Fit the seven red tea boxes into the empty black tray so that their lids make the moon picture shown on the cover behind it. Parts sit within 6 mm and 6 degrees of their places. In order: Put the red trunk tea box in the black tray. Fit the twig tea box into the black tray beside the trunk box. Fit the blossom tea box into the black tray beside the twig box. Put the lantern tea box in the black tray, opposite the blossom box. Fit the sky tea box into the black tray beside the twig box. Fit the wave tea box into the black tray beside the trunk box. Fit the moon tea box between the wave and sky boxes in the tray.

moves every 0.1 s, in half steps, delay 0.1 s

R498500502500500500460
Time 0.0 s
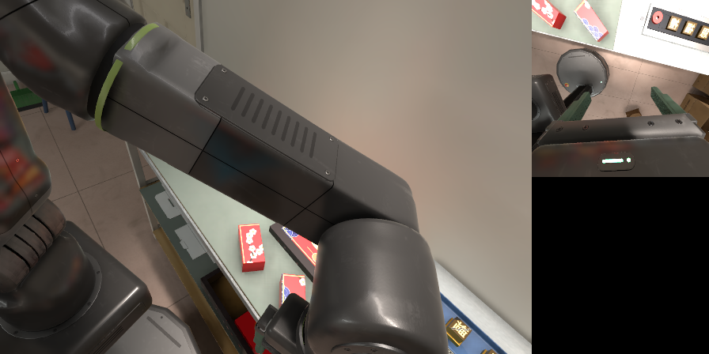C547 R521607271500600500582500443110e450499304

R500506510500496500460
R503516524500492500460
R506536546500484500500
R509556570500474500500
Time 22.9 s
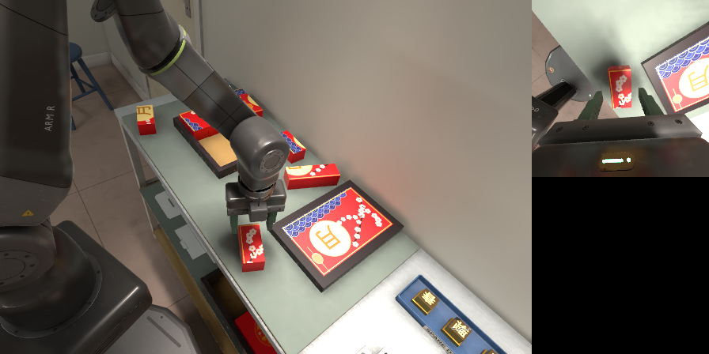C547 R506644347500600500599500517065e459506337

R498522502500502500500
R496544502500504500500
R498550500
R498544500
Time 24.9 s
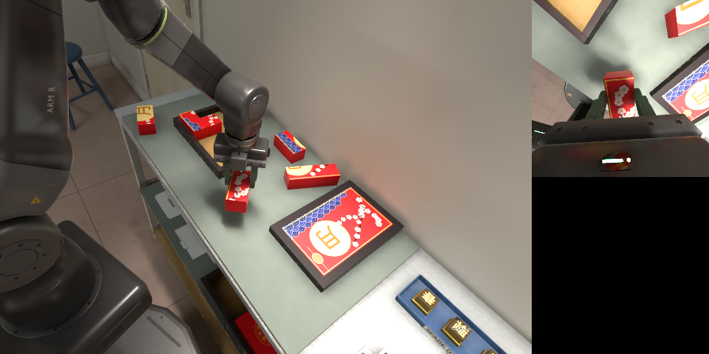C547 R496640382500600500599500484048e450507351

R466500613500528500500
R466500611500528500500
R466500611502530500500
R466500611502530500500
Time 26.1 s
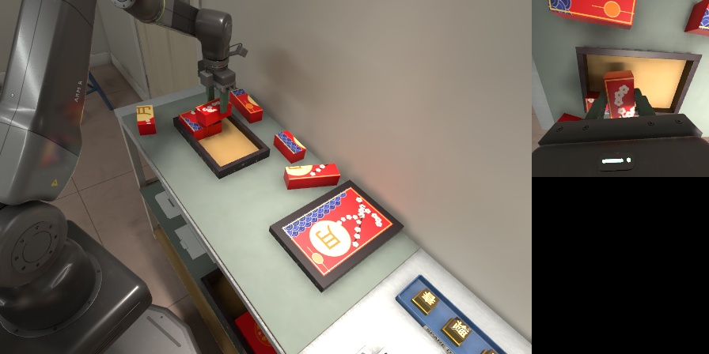C547 R475640457500600499567499426048e439530389

R480504565502518500500
R489504538502510500500
R497504516502504500500
R498504502
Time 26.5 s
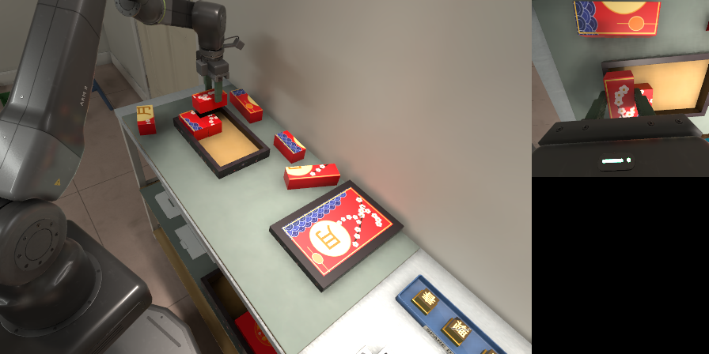C547 R472642467500600500560500420048e437536395

R500500498
hold
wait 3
R502498496
R504496496
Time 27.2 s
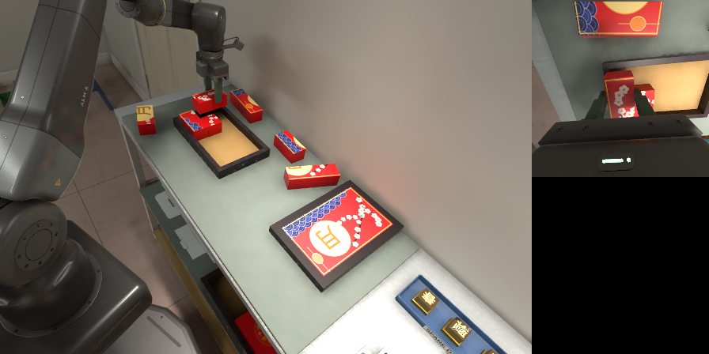C547 R472642467500600500560500420048e437536395

R502496496
hold
hold
R500512498
R500526498
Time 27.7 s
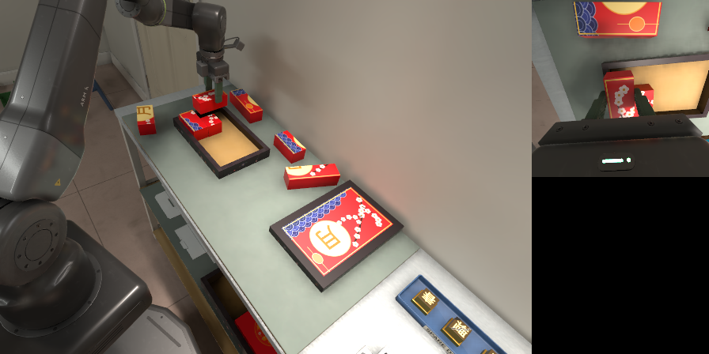C547 R472642467500600500560500420048e437537395

R500526494
R500520492
R500520492
R502522496
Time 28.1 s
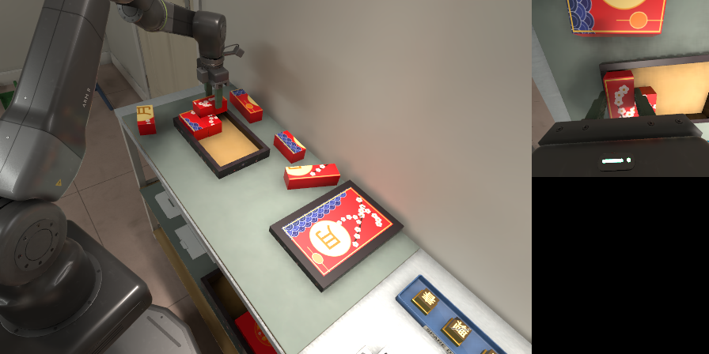C547 R472648466500600500560500420048e438539396

R502522502
R502522506
R500520504
R500514502
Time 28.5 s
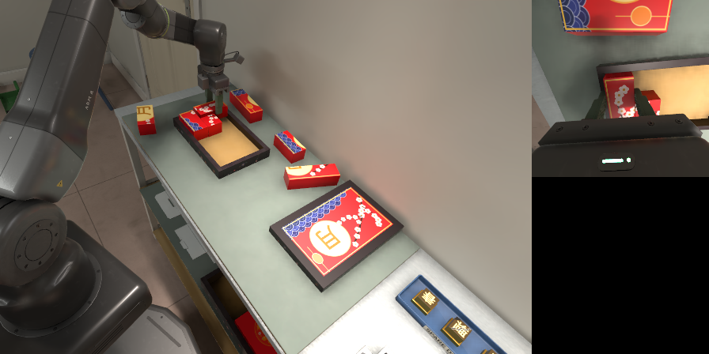C547 R472653467500600500560500420048e438542398

R500508500500500500500
hold
hold
R500498498
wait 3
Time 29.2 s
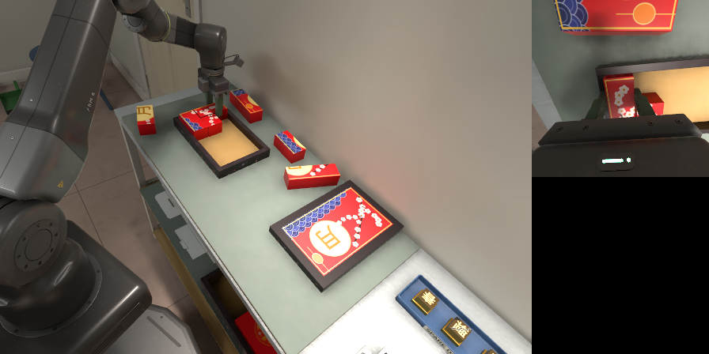C547 R472655467500600500560500420048e439543399

R500498498500500500508
hold
hold
hold
R500490498
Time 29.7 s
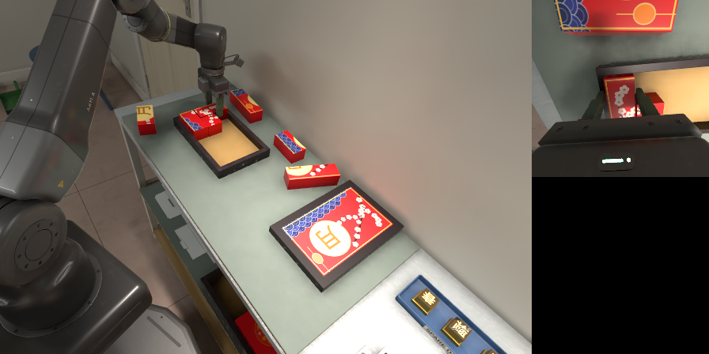C547 R472655467500600500560500420056e439543399

R500470498
R504452500502504500519
R508448502502514500500
R514458507500528500500
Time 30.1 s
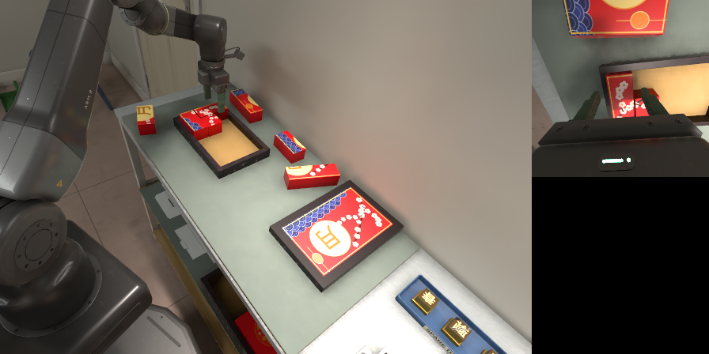C547 R473647468500600500556500417075e438539397

R525474515500548500500
R531486519500560500500
R533494519500564500500
R531498519500566500500
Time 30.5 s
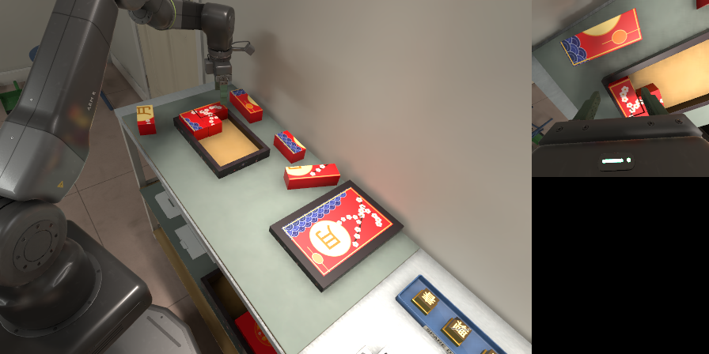C547 R479643472500600500517500401075e441543398

R533498519500566500500
R533498519500566500500
R533498519502566500500
R531500519502566500500
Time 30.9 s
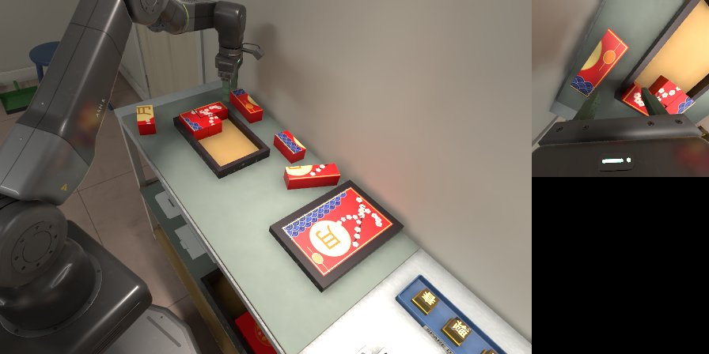C547 R486643477500600500466500406075e445549401

R531500519500564500500
R531498521500564500500
R531498519502560500500
R525498513502550500500
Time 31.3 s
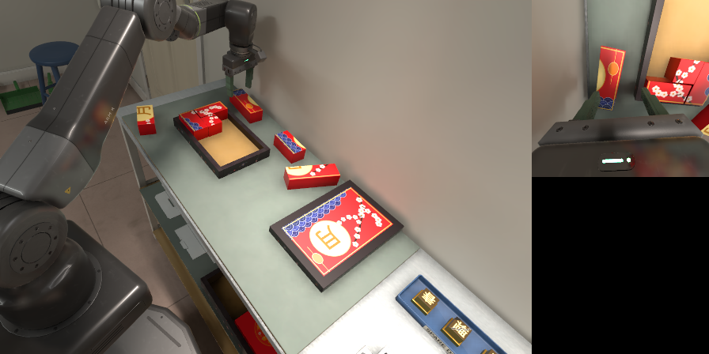C547 R493643482500600500426500433075e449558404

R516498509500536500500
R510500506500520500500
R504502500
R500502496500502500500
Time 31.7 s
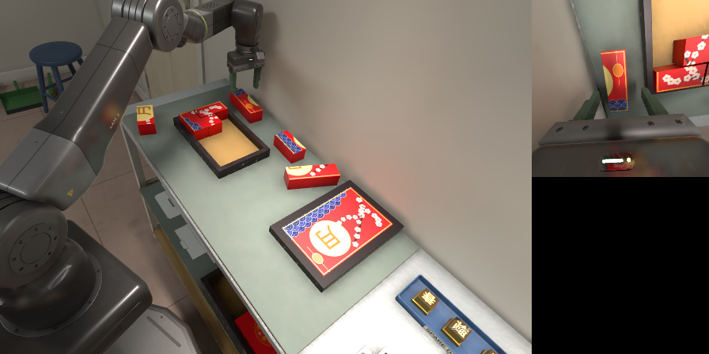C547 R496644483500600500415500447075e451562406

R500500498
hold
hold
hold
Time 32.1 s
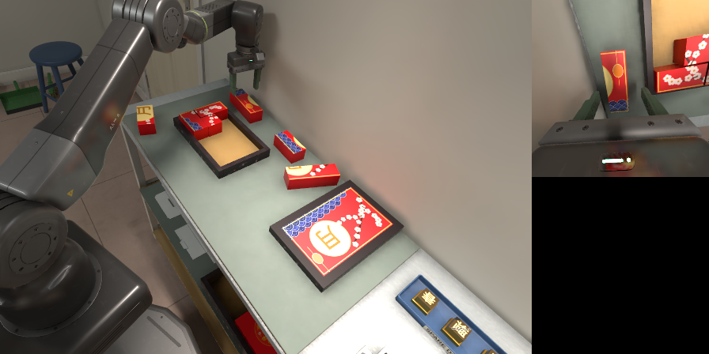C547 R496644483500600499415499448075e451562406

R502520500
R502544502
R502550502
R500544498
R500530496
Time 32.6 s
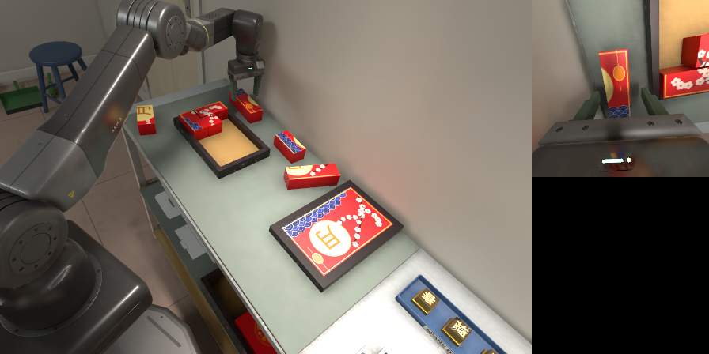C547 R496653484500600499415499448075e452568408

R500518496502500500471
R500506498
R500500498
hold
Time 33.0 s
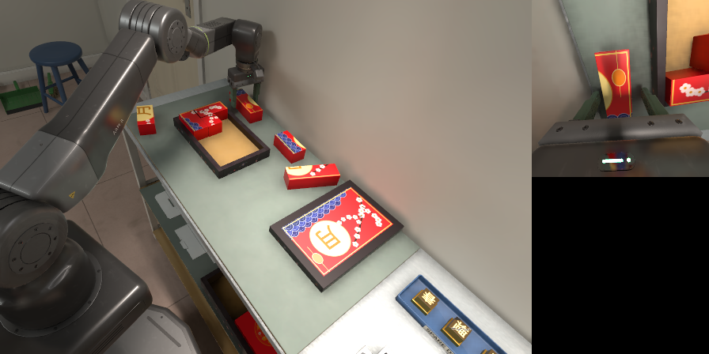C547 R496657484500600500415500448069e452568408

hold
hold
R500496498500500500497
R500476498
R500452496500498498500
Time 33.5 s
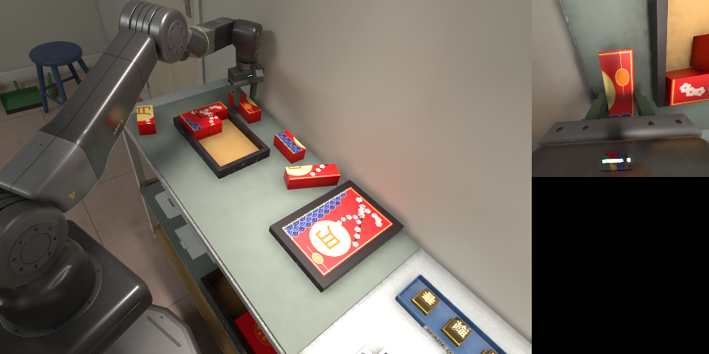C547 R496655484500600500415500448048e452568408

R499436484500490498500
R499436466500478500500
R500446442500458500500
R497460422500442500500
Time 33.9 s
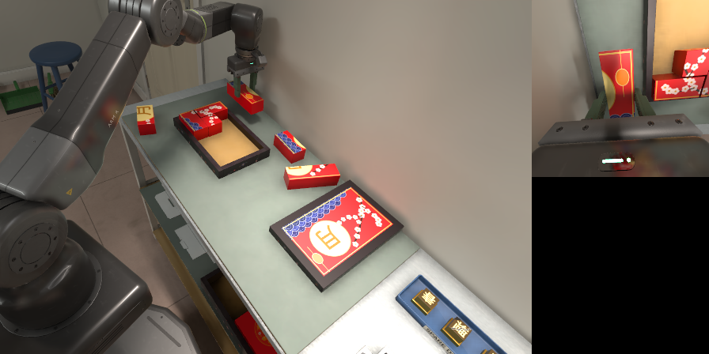C547 R496643477500600500426500433048e451553402

R497478414500436500500
R497492412500434500500
R499498412498434500500
R499496412498434500500
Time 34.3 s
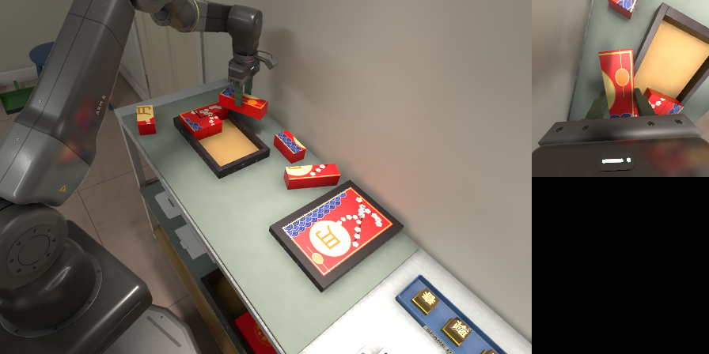C547 R496640458501600500468500405048e450536390

R497496414498434500500
R497498414500434500500
R497498412500434500500
R497498414500436500500
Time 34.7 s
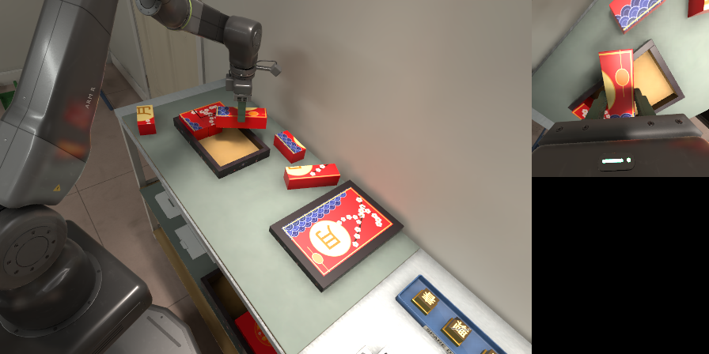C547 R495640439500600501518500402048e449525380

R497498420498438500500
R497500426498444500500
R498504446500460500500
R499506468500476500500
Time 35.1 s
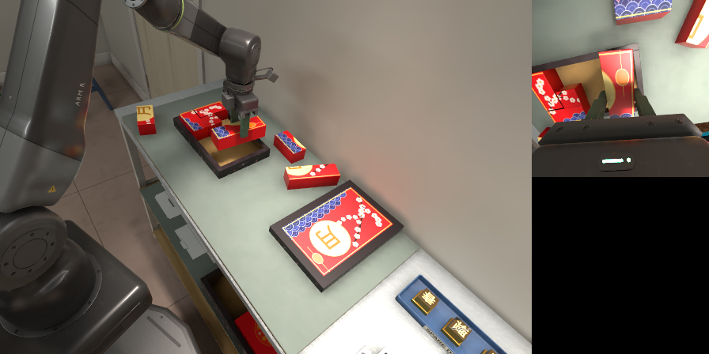C547 R494641423500600501556500417048e449519372

R499504486498488500500
R500504494
hold
hold
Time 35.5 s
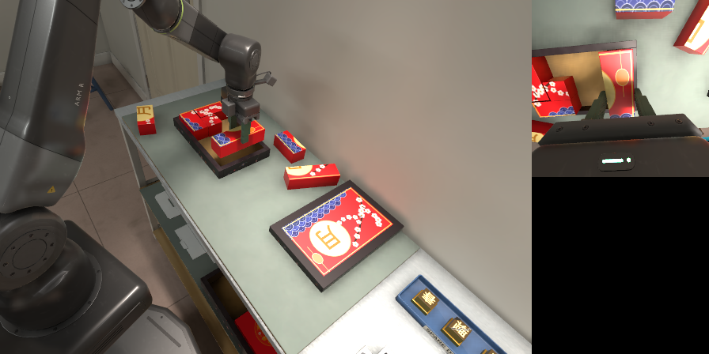C547 R494642421500600500560500420048e450519372

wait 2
R498498500
hold
R498498500
hold
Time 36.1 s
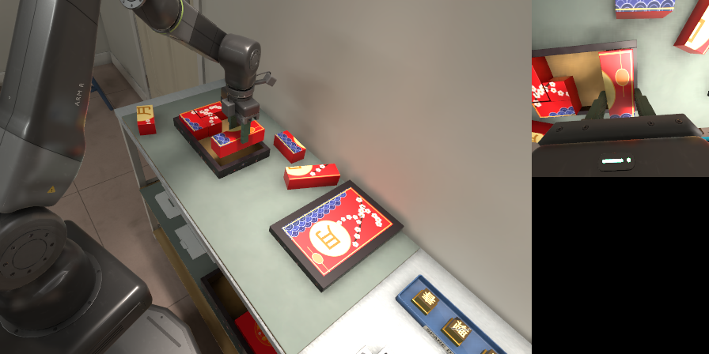C547 R494642422500600500560500420048e449519372

hold
hold
R500518498504500496500
R500536500506500494500
R500532500504500496500
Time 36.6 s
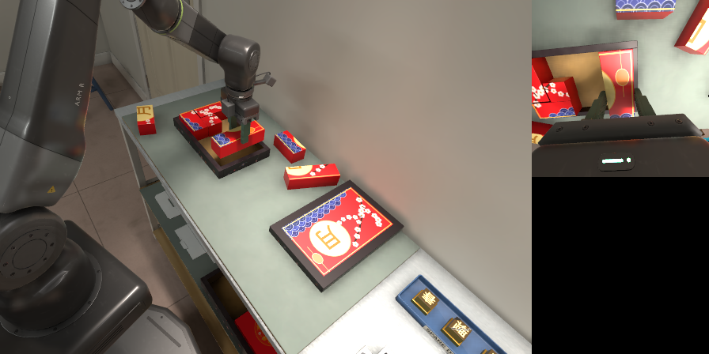C547 R494645422502600501560500420048e450520374

R500516498
R496506494
R494504492
R496508496498500502500
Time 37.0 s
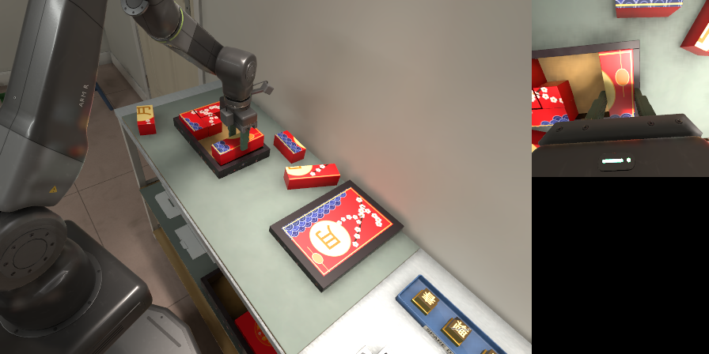C547 R494649422503600503560500420048e450521375

R500514500496500506500
R504518496496500506500
R508518494
R504514496
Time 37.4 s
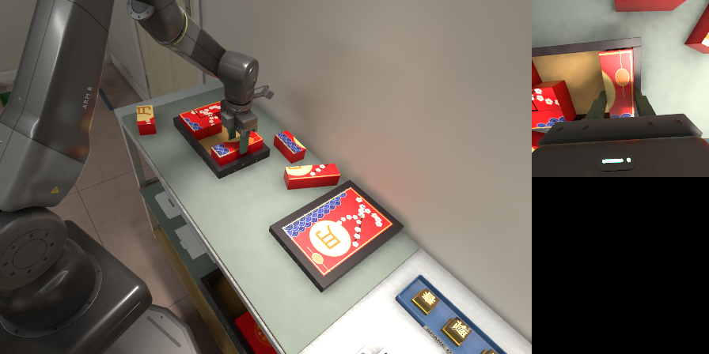C547 R494652421500600500560500420048e452523377

R500512498
R500508498
hold
hold
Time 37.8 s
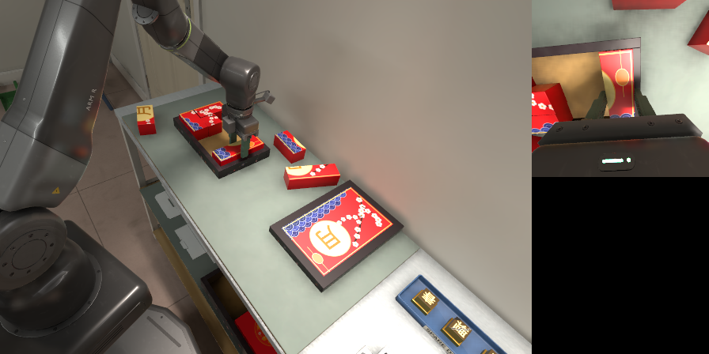C547 R495655421500600500560500420048e453525378

R500498498
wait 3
R498500498500500500508
R500500498
R500502498
hold
hold
